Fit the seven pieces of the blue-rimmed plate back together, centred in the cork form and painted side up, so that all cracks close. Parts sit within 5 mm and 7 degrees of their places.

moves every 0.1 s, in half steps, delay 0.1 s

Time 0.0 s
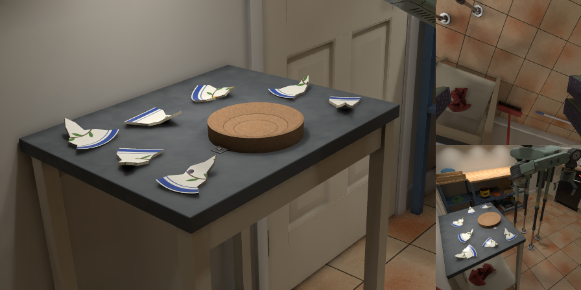C524 R565572411500600500462500408120e550539496

hold
B505501500
B517504500
B533509500
B546512500
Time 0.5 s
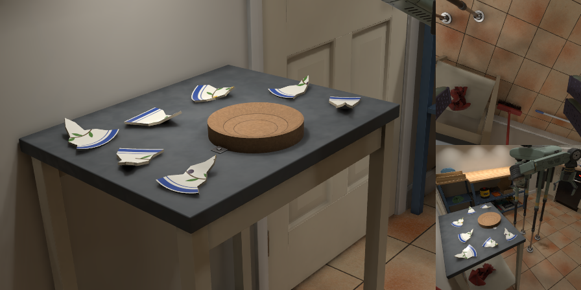C524 R561572412499600500462500408120e548539496

B553514500
B555515500
B549513499
B539510499
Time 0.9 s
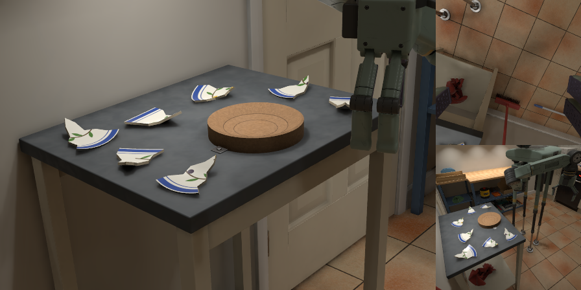C524 R538572415500600500461500408120e527539499

B523506500
hold
hold
hold
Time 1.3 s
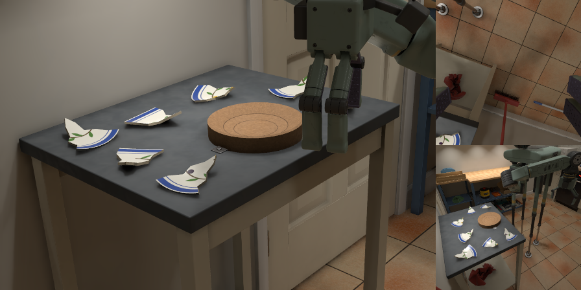C524 R529572416500600500461500408120e515539501

hold
hold
hold
hold
R491504515
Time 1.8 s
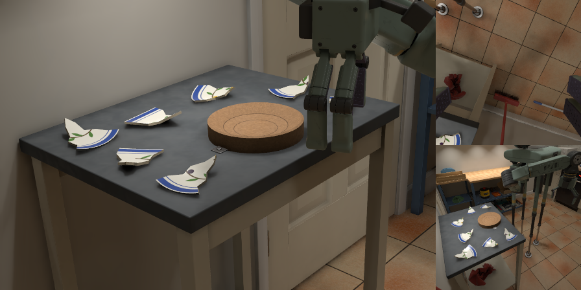C524 R530572416500600500461500408120e516539501

R478510531498500500500
R459520554
R448526571498500502500
R435530586496500502500
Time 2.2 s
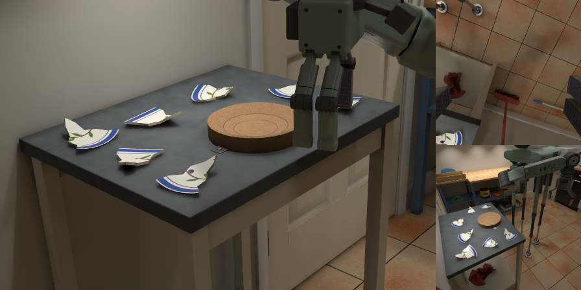C524 R526574422500600499461499408120e515541507

R431532594
R427534598496498500500
R429534596496498502500e526522603
R427534598e536516602
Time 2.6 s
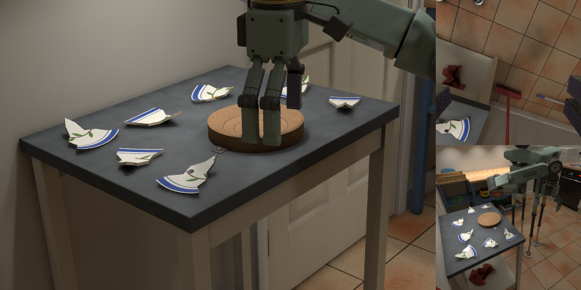C524 R512581440499600496462496408120e515550528

R431532596498500502500e537516588
R429534594496500502500e543514584
R427534596496500502500e543516578
R429532596
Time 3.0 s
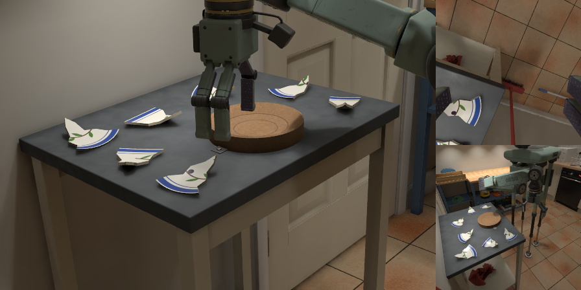C524 R497588460498600493463493408120e523554548

R429534596498500502500e531536558
R427534596496500502500e541512554
R427534598496500502497e541508548
R431532596496500502500
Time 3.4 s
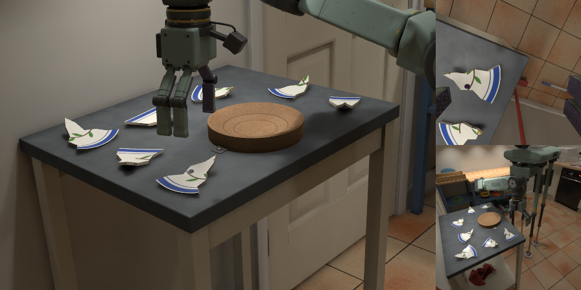C524 R483595481497599490463490408120e531559560

R429534594496500504500
R427534596
R427534596498500502500
R435534588498500502500
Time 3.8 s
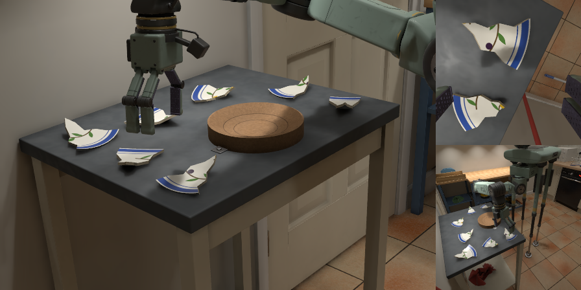C524 R468602501495599487463487408117e536565567

R446536573498498502500
R467536546
R485536519500500502500
R496522502
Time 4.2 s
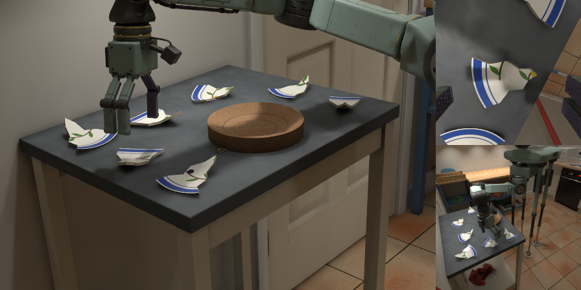C524 R457609516495599485464485408117e536570569

hold
hold
hold
hold
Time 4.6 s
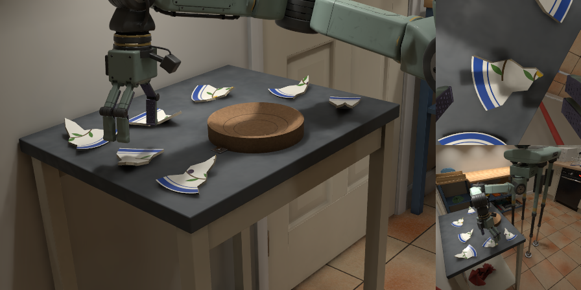C524 R457612516494599486464485408117e537572569

R498514498
R494530496500500500492
R494540494
R494536494
R498528496
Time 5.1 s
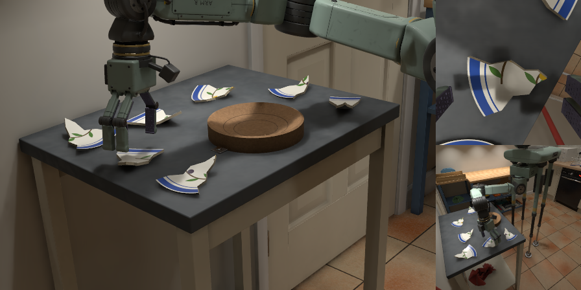C524 R456617516495599486464485408117e536574569

R500520498
R500512498
hold
hold
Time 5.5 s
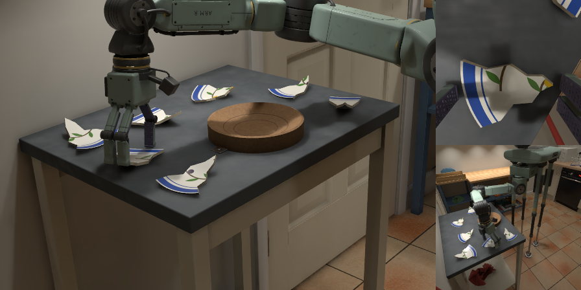C524 R456622515494599486464485408109e536576569

R500500500500500500485
hold
hold
hold
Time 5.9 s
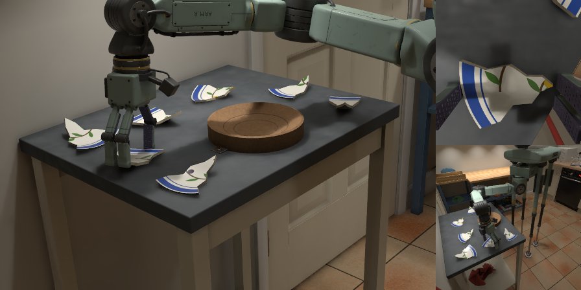C524 R456622515494599486464485408100e536576569

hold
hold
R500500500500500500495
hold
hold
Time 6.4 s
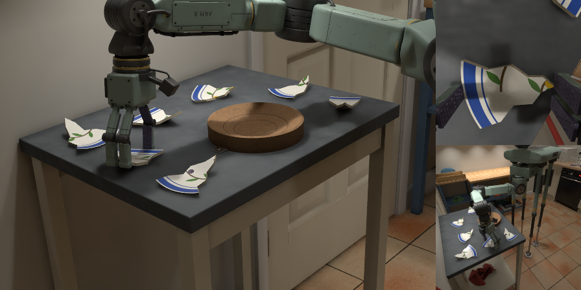C524 R456622515494599486464485408097e536576569

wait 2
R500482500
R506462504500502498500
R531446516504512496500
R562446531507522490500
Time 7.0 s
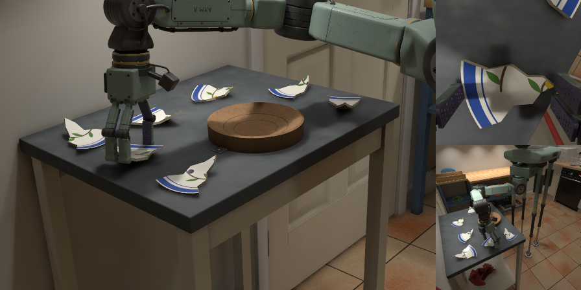C524 R456618515495599486464485408097e536574569

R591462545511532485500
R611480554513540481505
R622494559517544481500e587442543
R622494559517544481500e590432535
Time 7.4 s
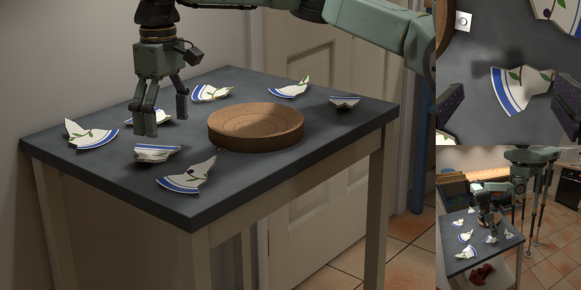C524 R473610523500600493444495417097e546568576

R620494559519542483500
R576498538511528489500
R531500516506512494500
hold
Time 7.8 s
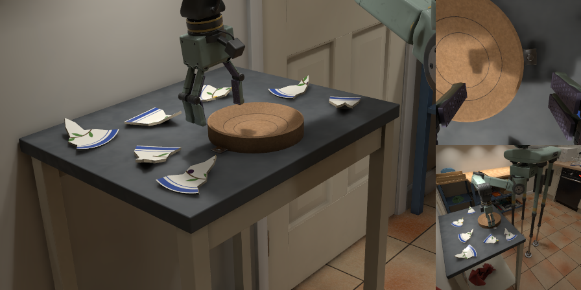C524 R494609534509600503424509435093e563557582

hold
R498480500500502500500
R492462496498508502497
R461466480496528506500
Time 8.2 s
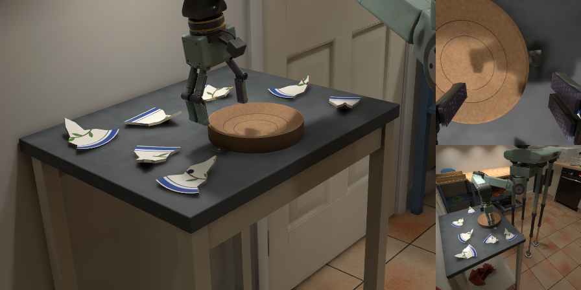C524 R495608534511599504424510436093e563556582

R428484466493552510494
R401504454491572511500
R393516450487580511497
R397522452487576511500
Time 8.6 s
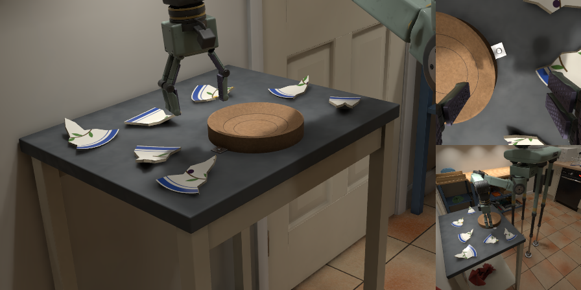C524 R482603528505600497407503464087e555553577

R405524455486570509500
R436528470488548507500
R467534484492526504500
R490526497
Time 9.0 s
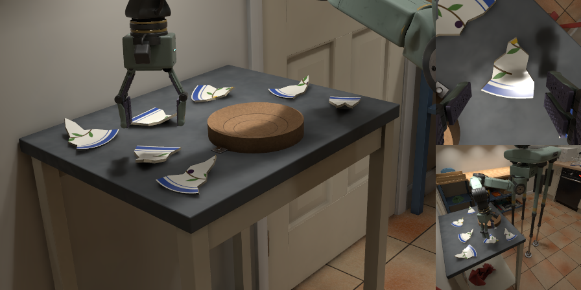C524 R464608520497599488400498509084e545556572

hold
hold
hold
R500512500
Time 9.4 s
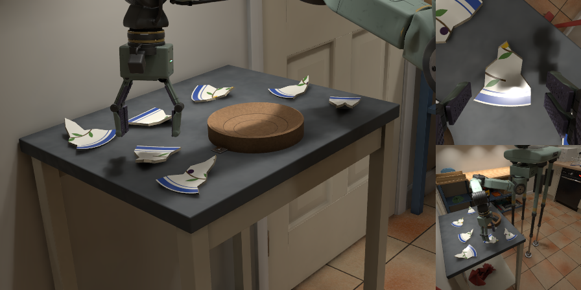C524 R463611519495599487401497513084e544557572

R500526498500500500493
R500536496
R498536496
R498530496
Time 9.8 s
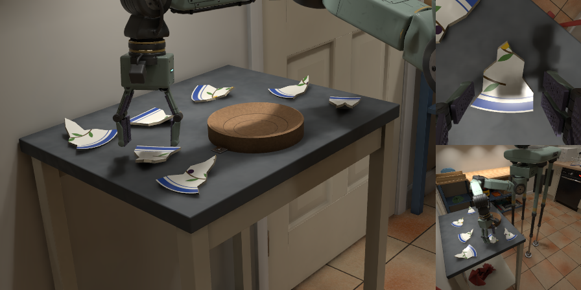C524 R463617519495599487401497513077e544559572

R498522496
R500512498
hold
hold
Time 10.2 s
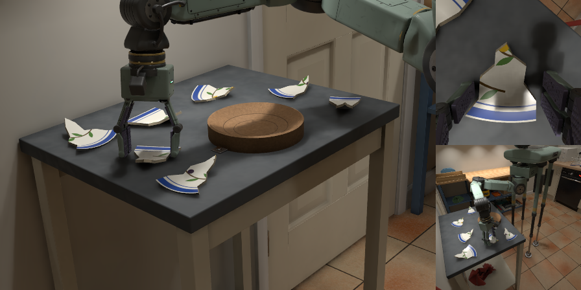C524 R462621518495599487401497513077e543562573

R500500500500500500484
hold
hold
hold
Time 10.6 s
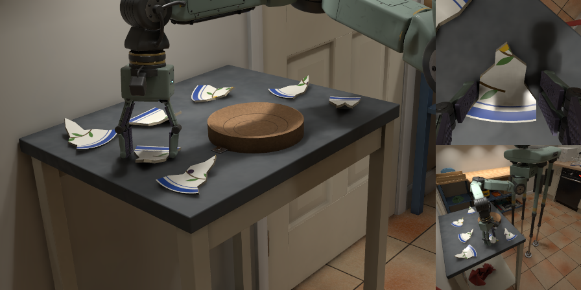C524 R462621518495599487401497513069e543562573

hold
hold
R500500500500500500492
hold
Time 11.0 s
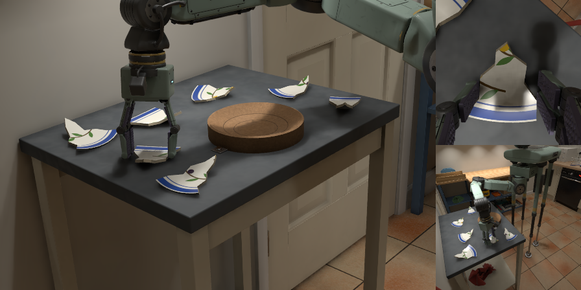C524 R462621518495599487401497513067e543562573

hold
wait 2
R500484500
R504466502502502498500
R525448513504510494500
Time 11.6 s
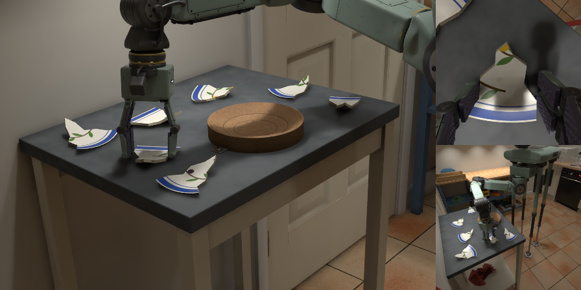C524 R462620518495599487401497513067e543561573

R550442525507520490500
R579458542513530483500
R601480550517538479500e557468523
R611494556519544477500e562484529
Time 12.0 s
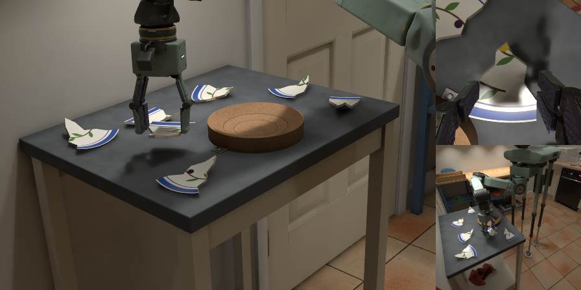C524 R472610523500600492403502525067e549553574

R614494560521546479500e568478526
R611492558523544479500
R613492558525544481500e569462512
R611494556527542482500e565488518
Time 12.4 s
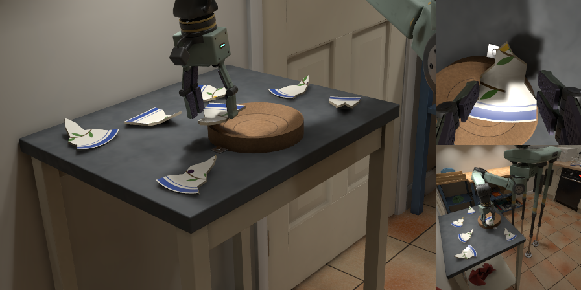C524 R494608534513599504417509555067e563548579

R609496558527542484500e567490516
R599502552525538485500
R587508543523534487500
R554520527516520493500
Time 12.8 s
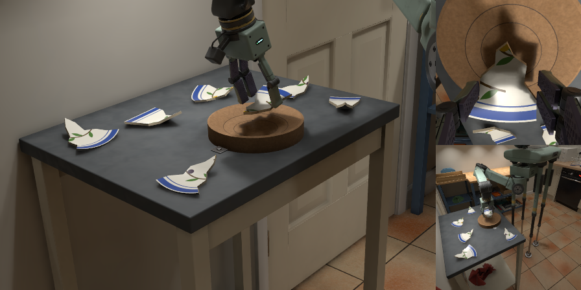C524 R516608546526595516437504577067e578544582

R523528513
R504522504502502498500
hold
hold
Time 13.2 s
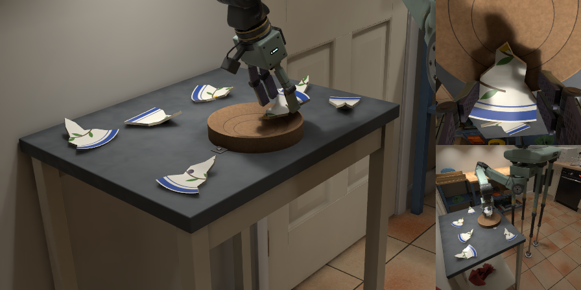C524 R523612549531593520444501583067e582543582

hold
R500508500498500502500
R500518500
R500518500
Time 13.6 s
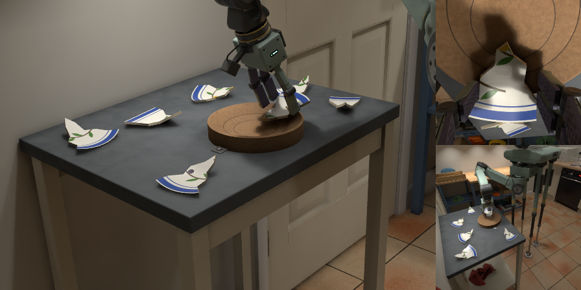C524 R523613549531593520445501583067e582543582

R500514500
R500508500
R500504502498500500510
hold
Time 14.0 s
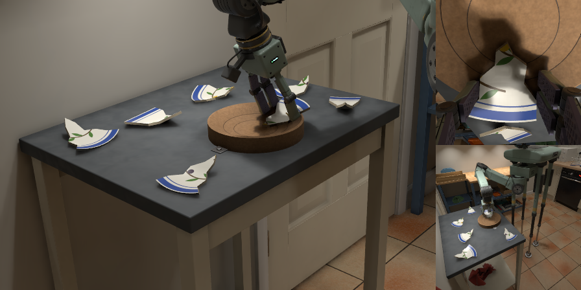C524 R523616549531593519445501583067e581545583

R500500500
hold
hold
hold
R500482502
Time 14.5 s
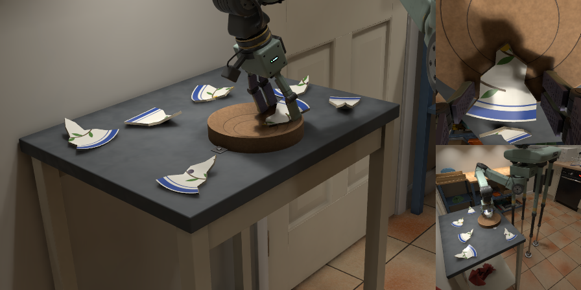C524 R523616549531593519445502583077e582545583

R503464510498496502505
R506460540488482507500
R512470575475464511511
R518486605467450516500
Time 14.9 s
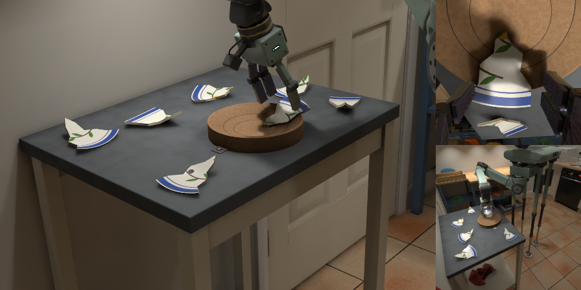C524 R524610552528594517440503580077e587544583

R521498619465442520518e621574521
R521504623469438524500e614558505
R521504623472436528514e598544494
R521504615476440527500e576550496
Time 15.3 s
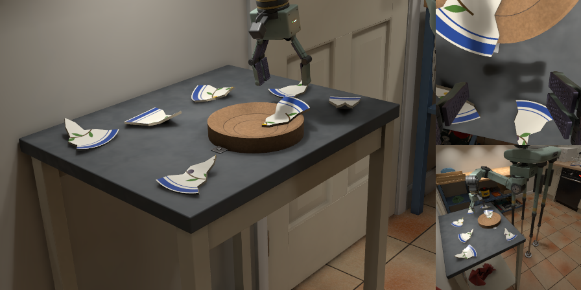C524 R528609575511599501414509550093e610558587

R518506601482448527500
R512516571489462521500
R504524536497480510500
R501518512500492504500
